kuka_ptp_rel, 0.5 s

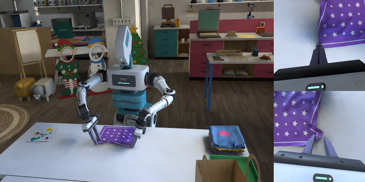R joints 91 5 -106 39 119 -78 -58, 594 -37 784, -10 25 -96, 99 -2 -11, 38. L joints 83 37 -88 60 107 -81 -58, 571 218 783, -7 -36 -93, -98 -16 14, 2. Torso joints 255. Base. Camera 1940 757 1725, -88 -32 -35, -32 95 -4

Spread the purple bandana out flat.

R: PTP_REL {A1 2.99, A2 0.50, A3 -3.82, A4 2.00, A5 -0.98, A6 2.66, A7 9.94}
R: GRIP(40.7)
L: PTP_REL {A1 -0.15, A2 -0.02, A3 -0.01, A4 -0.12, A5 0.00, A6 0.11, A7 -0.15}
L: GRIP(0.0)
SET_torso({t1 1.2})
